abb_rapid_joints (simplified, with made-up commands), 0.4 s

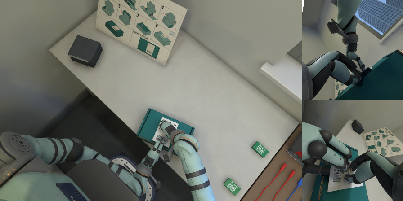R joints 42 27 -53 95 74 -68 5, 423 9 78, 1 1 -100, 30 95 2, 20, tips 13 23 104, 18 55 105, 4 55 105. L joints 17 2 -74 82 58 116 -119, 375 -9 92, 84 21 -50, -46 -19 -87, 21, tips 13 -18 104, 18 -52 106, 4 -52 105. Torso joints 311. Base. Camera 262 -49 1058, 21 19 -96, 69 -73 1
T_ROB_R: MoveAbsJ [42.3,27.1,-52.8,95.1,73.7,-68.0,5.0], v10, fine, tool0;
T_ROB_R: g_MoveTo 19.9;
T_ROB_R: Set_thumb [12.9,23.0,104.4];
T_ROB_R: Set_index [17.6,55.5,105.1];
T_ROB_R: Set_middle [3.5,55.5,104.8];
T_ROB_L: MoveAbsJ [17.4,2.2,-73.9,82.0,58.0,116.2,-118.8], v10, fine, tool0;
T_ROB_L: g_MoveTo 21.2;
T_ROB_L: Set_thumb [12.5,-18.4,104.2];
T_ROB_L: Set_index [17.7,-52.3,105.5];
T_ROB_L: Set_middle [3.9,-52.1,105.1];
Set_torso [311.0];
Set_base [0.0,0.0,0.0];

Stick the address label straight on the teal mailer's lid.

T_ROB_R: MoveAbsJ [42.1,27.0,-52.9,94.8,73.5,-67.6,4.5], v10, fine, tool0;
T_ROB_R: g_MoveTo 19.7;
T_ROB_R: Set_thumb [12.0,23.2,104.5];
T_ROB_R: Set_index [17.6,55.5,106.1];
T_ROB_R: Set_middle [3.5,55.5,105.0];
T_ROB_L: MoveAbsJ [16.5,1.9,-74.1,82.4,57.0,116.3,-119.5], v10, fine, tool0;
T_ROB_L: g_MoveTo 19.4;
T_ROB_L: Set_thumb [12.5,-20.5,104.5];
T_ROB_L: Set_index [17.7,-52.4,105.5];
T_ROB_L: Set_middle [3.9,-52.2,105.0];
Set_base [0.1,0.0,0.0];
